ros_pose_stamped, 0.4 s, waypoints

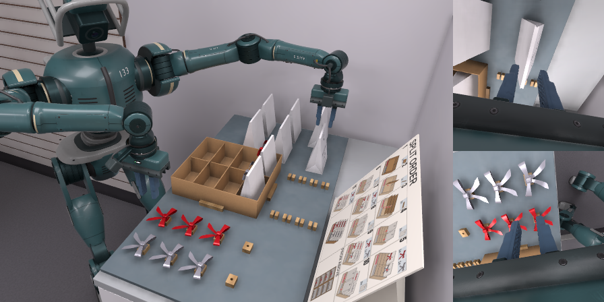R 478 -58 189, 0 1 -100, -87 -50 0, 24. L 503 580 188, 0 0 -100, 86 52 0, 30. Base. Camera 1148 -334 778, -66 51 -55, 61 80 1
right_pose: {position: {x: 0.4781, y: -0.0581, z: 0.1891}, orientation: {x: -0.866, y: 0.500, z: 0.005, w: 0.004}}
right_gripper: {position: 0.0244}
left_pose: {position: {x: 0.5032, y: 0.5796, z: 0.1883}, orientation: {x: 0.491, y: 0.871, z: 0.001, w: 0.000}}
left_gripper: {position: 0.0300}
base: {forward: 0.0000, left: 0.0000, turn_left: 0.000}

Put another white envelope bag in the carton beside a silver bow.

right_pose: {position: {x: 0.4783, y: -0.0581, z: 0.1890}, orientation: {x: -0.866, y: 0.500, z: 0.005, w: 0.004}}
left_pose: {position: {x: 0.4980, y: 0.5838, z: 0.1485}, orientation: {x: 0.492, y: 0.871, z: 0.001, w: 0.000}}
base: {forward: 0.0001, left: -0.0001, turn_left: 0.000}
